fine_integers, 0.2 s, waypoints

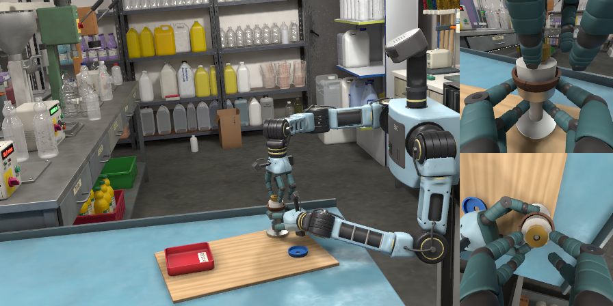R 504 50 144, 0 0 -100, 45 -89 0, 35, tips 18 -26 131, 19 26 131, -19 26 131, -19 -26 131. L 517 64 75, 54 -82 -18, -84 -54 -1, 45, tips 19 31 130, 19 -31 131, -19 -16 130, -19 16 130. Base. Camera 582 1732 771, 4 -96 -27, -100 -2 -8
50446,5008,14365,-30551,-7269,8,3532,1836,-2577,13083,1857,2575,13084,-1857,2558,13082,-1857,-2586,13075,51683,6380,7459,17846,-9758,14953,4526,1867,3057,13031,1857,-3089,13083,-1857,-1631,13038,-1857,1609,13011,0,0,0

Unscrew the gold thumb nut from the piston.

50265,6077,14400,-31299,2664,17,3474,1835,-2626,13081,1857,2577,13083,-1857,2575,13080,-1857,-2548,13081,51687,6367,7475,17800,-9727,14981,3052,1860,257,12032,1857,1307,10887,-1857,2244,10453,-1857,-1995,10811,-14,-4,1
